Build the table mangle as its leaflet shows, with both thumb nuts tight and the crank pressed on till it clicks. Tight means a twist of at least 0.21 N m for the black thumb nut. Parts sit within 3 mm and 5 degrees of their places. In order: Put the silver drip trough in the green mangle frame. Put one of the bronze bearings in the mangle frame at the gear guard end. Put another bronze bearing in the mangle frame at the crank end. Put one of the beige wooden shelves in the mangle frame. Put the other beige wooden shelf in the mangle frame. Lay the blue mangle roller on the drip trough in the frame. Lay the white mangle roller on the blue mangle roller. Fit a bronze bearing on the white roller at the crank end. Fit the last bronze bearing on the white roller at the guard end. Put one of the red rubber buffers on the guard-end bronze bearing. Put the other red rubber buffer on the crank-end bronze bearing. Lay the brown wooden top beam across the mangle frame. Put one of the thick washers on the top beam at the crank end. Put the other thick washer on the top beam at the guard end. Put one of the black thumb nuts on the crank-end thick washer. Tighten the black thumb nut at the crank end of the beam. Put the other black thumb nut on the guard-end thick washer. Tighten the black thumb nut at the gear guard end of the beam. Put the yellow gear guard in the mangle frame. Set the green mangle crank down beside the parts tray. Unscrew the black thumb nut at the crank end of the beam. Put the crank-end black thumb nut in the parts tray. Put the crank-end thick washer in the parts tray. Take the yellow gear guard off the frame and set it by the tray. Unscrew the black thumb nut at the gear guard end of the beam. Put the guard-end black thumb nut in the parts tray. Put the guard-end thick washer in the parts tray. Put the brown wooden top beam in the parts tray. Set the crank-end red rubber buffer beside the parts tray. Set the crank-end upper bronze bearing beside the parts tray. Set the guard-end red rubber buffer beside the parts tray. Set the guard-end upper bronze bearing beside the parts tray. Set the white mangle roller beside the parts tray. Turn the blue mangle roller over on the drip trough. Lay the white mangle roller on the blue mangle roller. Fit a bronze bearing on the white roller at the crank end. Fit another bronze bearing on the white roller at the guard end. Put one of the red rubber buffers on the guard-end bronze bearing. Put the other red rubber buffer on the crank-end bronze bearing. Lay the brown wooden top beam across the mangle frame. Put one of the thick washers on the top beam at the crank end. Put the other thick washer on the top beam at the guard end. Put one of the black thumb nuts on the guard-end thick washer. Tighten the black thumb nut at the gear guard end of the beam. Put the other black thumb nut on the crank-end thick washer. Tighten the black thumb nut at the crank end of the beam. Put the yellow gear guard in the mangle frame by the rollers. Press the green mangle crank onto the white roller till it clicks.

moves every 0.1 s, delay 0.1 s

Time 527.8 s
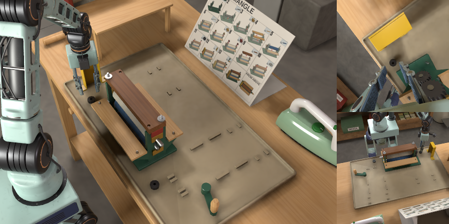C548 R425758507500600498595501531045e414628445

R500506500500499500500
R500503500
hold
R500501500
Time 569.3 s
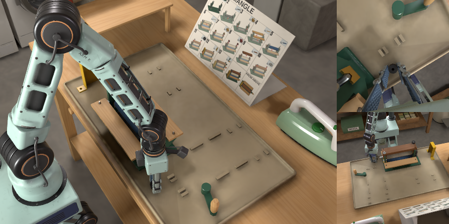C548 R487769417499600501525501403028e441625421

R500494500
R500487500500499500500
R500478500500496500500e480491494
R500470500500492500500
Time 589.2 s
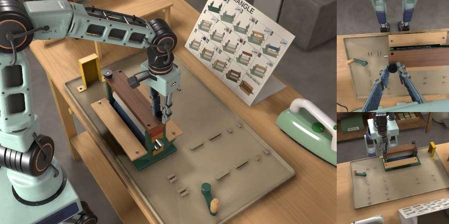C548 R492721447499600499422500563037e419617413

R500500500500455500500
R500500500500448500500
R500500500500446500500
R500500500500446500500
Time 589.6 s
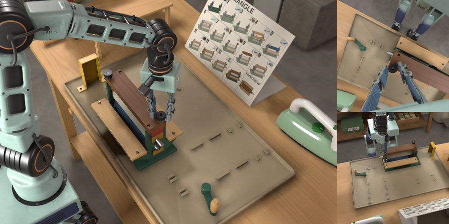C548 R492721447499600499400499504035e419617412

R500500500500447500500
R500500500500446500500
R500500500500446500500
R500500500500446500500
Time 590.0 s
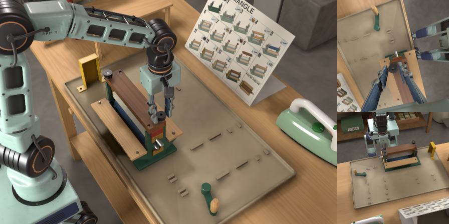C548 R492721447500600499428499431035e419617411

R500500500500446500500
R500500500500447500500
R500500500499447500500
R500500500499446500500
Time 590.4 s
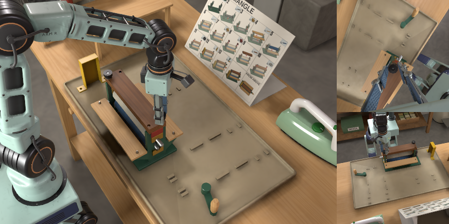C548 R492721447500600499510499400035e419617410

R500500500500446500500
R500500500500446500500
R500500500499446500500
R500500500499446500500
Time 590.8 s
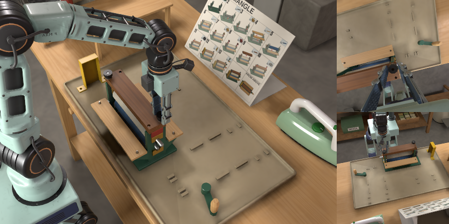C548 R492721447500600500572500431035e419617410

R500500500500446501500
R500500500500447501500
R500500500500447500500
R500500500500447500500
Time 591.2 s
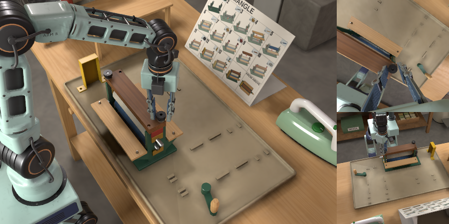C548 R492721447499600499600501505035e420617410

R500500500500446500500
R500500501500446500500
R500500500500447500500
R500499500500446500500
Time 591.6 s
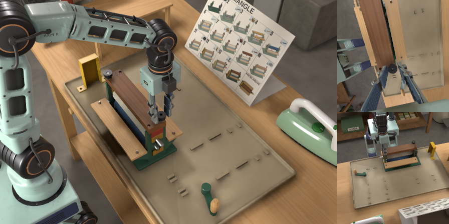C548 R492721447499600499566501575035e420617410

R500500500500446500500
R500500500500446500500
R500500500500450500487
R500500500500469499500
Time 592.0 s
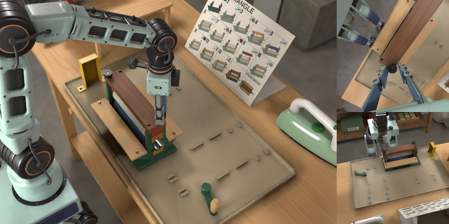C548 R492721447499600499492501600035e420617409

R500500500500493499500
R500500500500521500500
R500500500500543500500
R500500501500553500493
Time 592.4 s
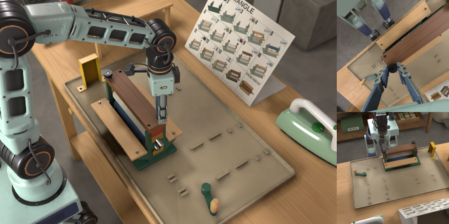C548 R492721446500600499506501600028e420617409

R500500501500554500504
R500500501501555500500
R500500501501555500500
R500500501501556500500
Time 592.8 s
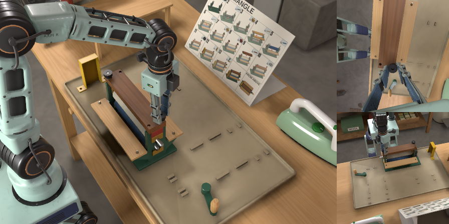C548 R492721446500600499577501564028e420617409

R500500501500555500500e498500504
R500500501500555500500
R500500501500555499500
R500500501501555499500
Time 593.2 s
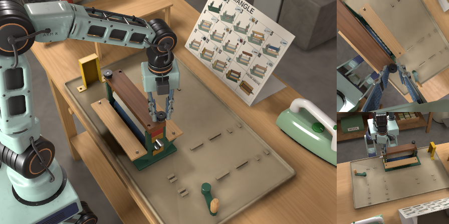C548 R492721446500600499599500487028e419617410

R501500501501555500500
R501500501501555500500
R501500501500556500500
R500500500500555500500
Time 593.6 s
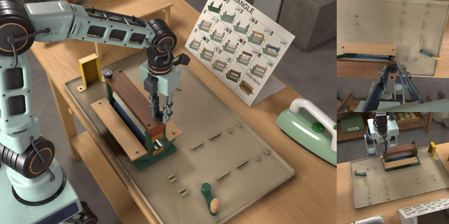C548 R492721447499600499558500418027e420617411

R499500500500555500504
R499500500500555499500
R499500500500555499500
R499500501500554500500
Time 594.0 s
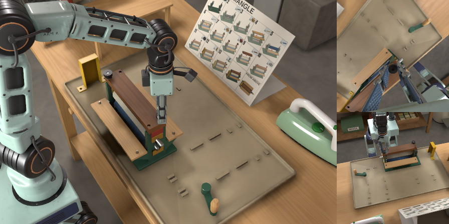C548 R492721446500600499479499402027e419617411

R499500501500554500500
R499500501501555500500
R499500501501555500500
R500500502501555500500
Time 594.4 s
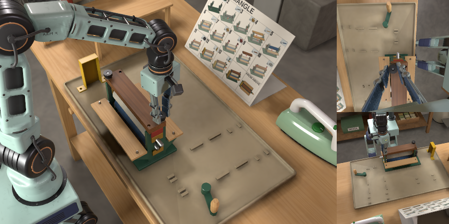C548 R492721446499600499414499449027e419617411

R500500502501554500500e498500504
R500500502500555499500
R500500502500555499500
R500500502501555499500
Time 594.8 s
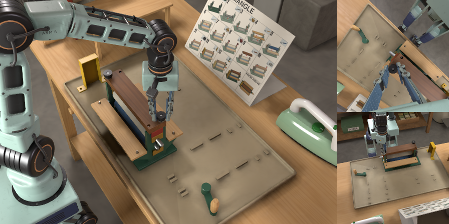C548 R492721446499600498402500518027e419617412

R501500502501551499500
R501500502501532499500
R501500502500511499500
R501500502500502499500
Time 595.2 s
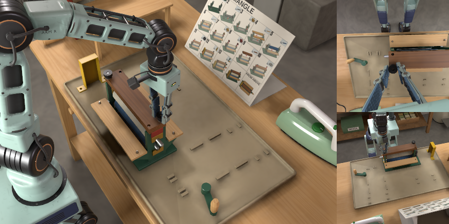C548 R491722446499600499429500570027e419617413

hold
hold
R500500500500500500500
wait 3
R501500501500493500515
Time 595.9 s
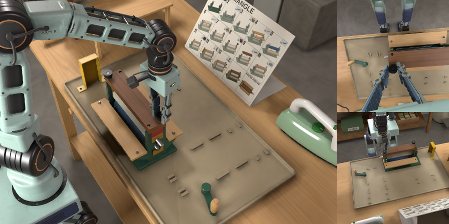C548 R491722446499600499429500571027e419617412

R501500502500485500508
R501500501500469500500
R500500500500454500500
R500500499500447500500
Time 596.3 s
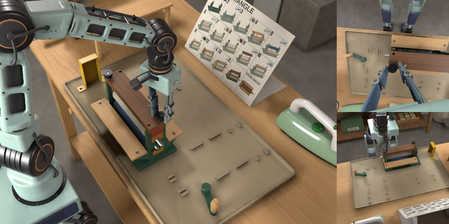C548 R492721447499600499410500543035e419617412

R500500500500447500500
R500500500500446500500
R500500500500446500500
R500500500500447500500
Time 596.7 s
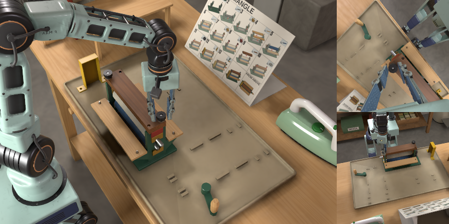C548 R492722447500600499410500456035e419617411

R500500500500446501500
R500500500500446501500
R500500500500445500500
R500500500500446500500
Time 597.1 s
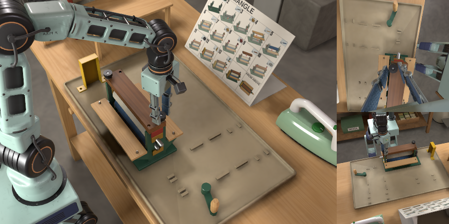C548 R492722447499600499461499408035e419617411

R500500500500446500500
R500500500500446500500
R500500500499447500500
R500500500499447500500
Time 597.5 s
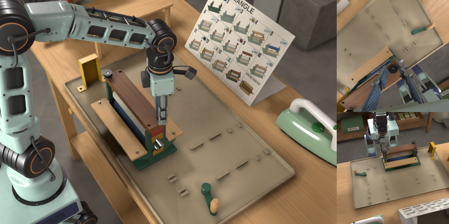C548 R492722447500600499548500412035e420617410

R500500500500446500500
R500500499500446500500
R500500500500446500500
R500500501500446500500
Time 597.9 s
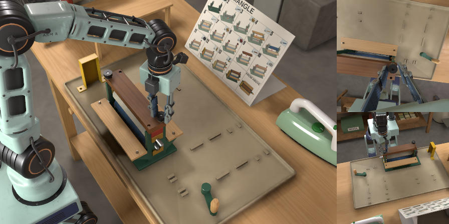C548 R492722446500600499594500465035e420617410

R500500501500447500500
R500500499499446500500
R500500500499446500500
R500500500500446500500
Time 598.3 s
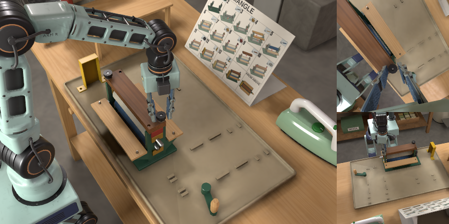C548 R492722447500600499585501552035e420617410

R500500500500446500500
R500500500500446500500
R500500500500446500500
R500500500500446500500
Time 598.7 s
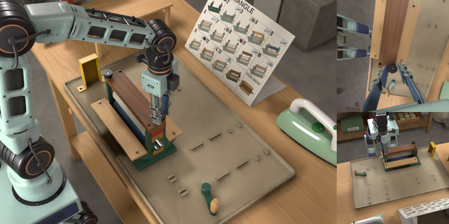C548 R492722447500600500521500598035e420617409

R500500500499450500482
R500500500499468500500
R500500500500493500500
R500500501501520500500
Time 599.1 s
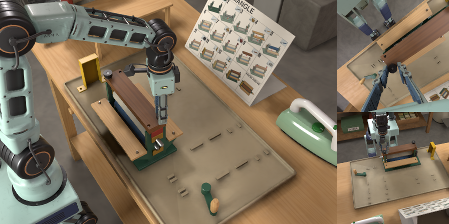C548 R492722446500600499475501597029e420617409

R500500501501541500500
R500500501500550500500
R500500501500551500500
R500500501500552500500
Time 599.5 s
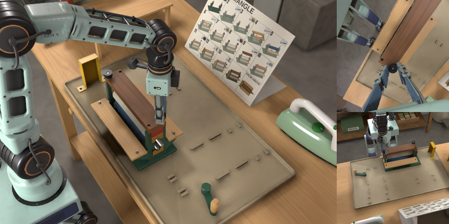C548 R492722446500600499532501595028e420617409

R500500501500552500500
R500500501500551499500
R500500501500552499500
R500500501501552500500
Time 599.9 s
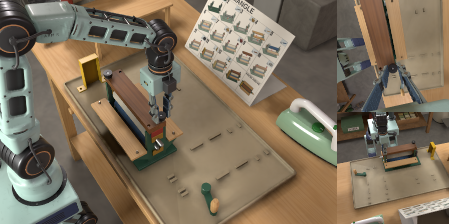C548 R492722446500600498593501537028e420617410

R500500501501551500500
R500500501501551499500e497500503
R500500501500552499500
R500500501500551499500
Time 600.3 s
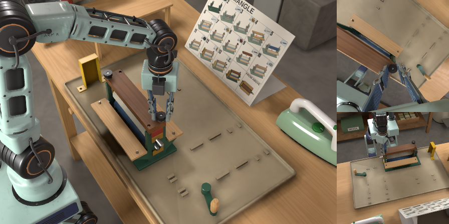C548 R492722446500600499592500462028e420617411

R500500501501551500500
R500500501501552499500
R500500501500552499500
R500500501500551500500
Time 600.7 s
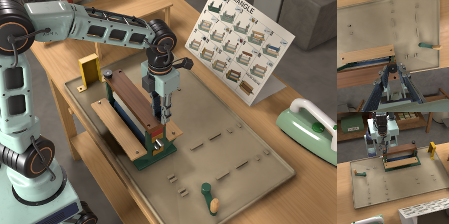C548 R492722446500600499539499408028e419617411

R500500501500551500500
R500500501500552500500
R500500501501551500500
R500500501501551499500
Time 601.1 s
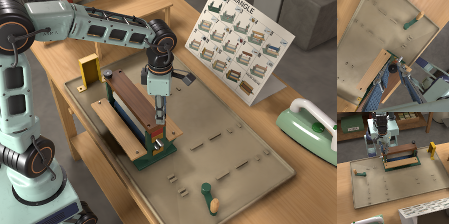C548 R492722446499600499473499404028e419617411

R500500501500551499500
R500500501500551500500
R500500501501550500500
R500500501501540500500
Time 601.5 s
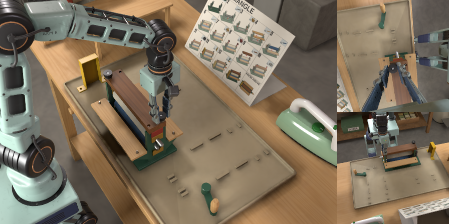C548 R492722446499600499414499449028e419617411

R500500501501529500500
R500500501500524499500
R500500501500521499500
R500500500500513500500
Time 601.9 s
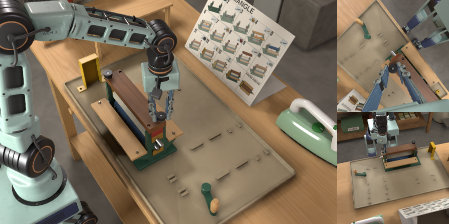C548 R492722447500600499400500491028e419617411

R501500500501505500500
hold
R500500500500500500500
hold
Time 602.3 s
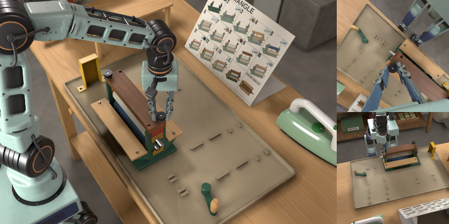C548 R492722447500600499400500500027e419617411

hold
R500500500500503500500
R500500500500508500500
R500500500500515500500
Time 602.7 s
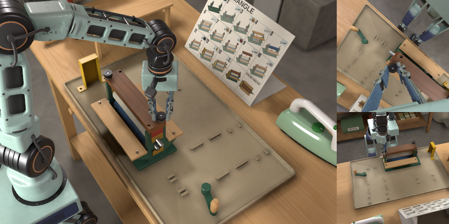C548 R492722447500600499400500508027e419617411

R500500500500520500500
R500500500500523500500
R500500500500522500500
R500500500500514500500
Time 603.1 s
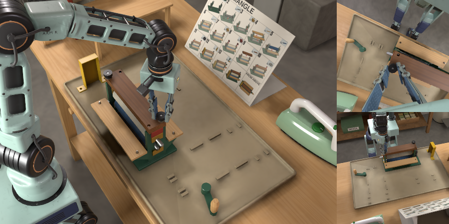C548 R492722447500600499406500535027e419617412

hold
R500500500500502500500
hold
hold
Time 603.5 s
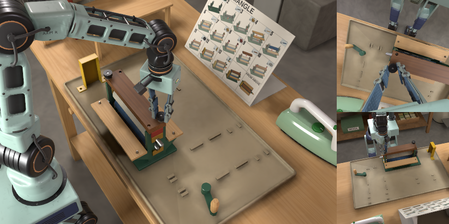C548 R492722447500600499408500540027e419617412

R500500500500505500500
R500500500500511500500
R500500500500513500500
R500500500500512500500
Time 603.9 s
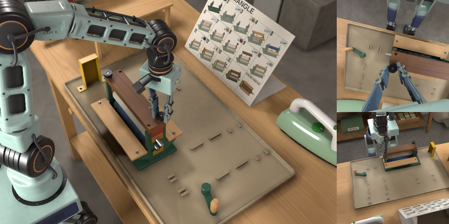C548 R492722447500600499414500552027e419617412

R500500500500508500500
hold
hold
R500500500500501500515
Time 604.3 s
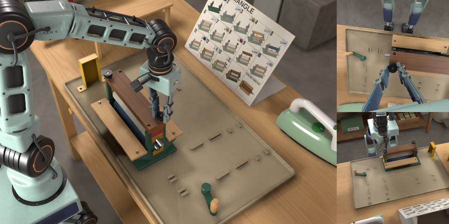C548 R492722447500600499417500555026e419617412

hold
R500500500500501500500
hold
R500498500
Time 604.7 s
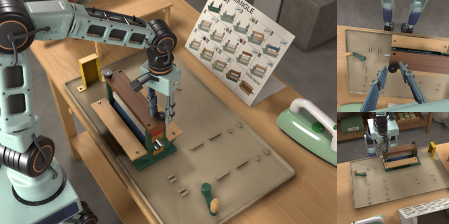C548 R492722447500600499417500556042e419617412

R499490500500499500500
R497481503500497500500
R491472511500493500500
R484469520500488500540
